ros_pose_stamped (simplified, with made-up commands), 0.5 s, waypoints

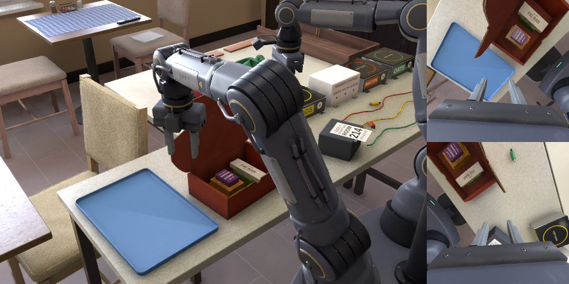R 502 -122 223, 0 2 -100, 92 -40 -1, 40. L 448 271 211, 1 -3 -100, -82 -57 1, 48. Base. Camera -290 736 776, 68 -51 -53, -62 -79 -3
right_pose: {position: {x: 0.5020, y: -0.1217, z: 0.2229}, orientation: {x: -0.835, y: -0.550, z: -0.005, w: 0.009}}
right_gripper: {position: 0.0405}
left_pose: {position: {x: 0.4479, y: 0.2712, z: 0.2109}, orientation: {x: 0.886, y: -0.464, z: 0.011, w: 0.009}}
left_gripper: {position: 0.0478}
base: {forward: 0.0000, left: 0.0000, turn_left: 0.000}

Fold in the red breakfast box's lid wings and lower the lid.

right_pose: {position: {x: 0.5536, y: -0.0742, z: 0.2184}, orientation: {x: -0.679, y: -0.734, z: -0.011, w: 0.011}}
left_pose: {position: {x: 0.5234, y: 0.2682, z: 0.2193}, orientation: {x: 0.737, y: -0.675, z: 0.014, w: 0.010}}
base: {forward: -0.0002, left: 0.0001, turn_left: 0.000}
